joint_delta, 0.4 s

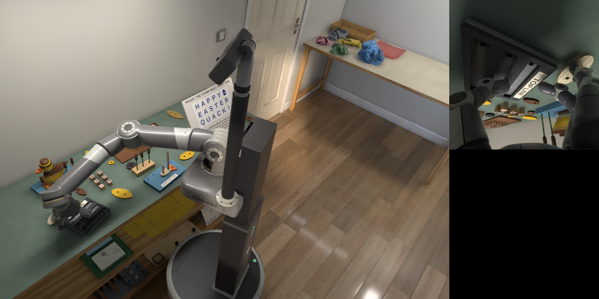R joints -9 93 74 70 -139 115 19, 593 364 859, 18 -36 -91, 91 40 2, 48, tips 0 -37 158, 30 91 178, 0 35 160, -30 124 157. Torso joints 858. Base. Camera -349 1008 2202, 26 -70 -67, -90 -42 8

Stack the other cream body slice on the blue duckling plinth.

R500475505503513527471501t500500500i500493503m500500500r500500500 T498 B500500500
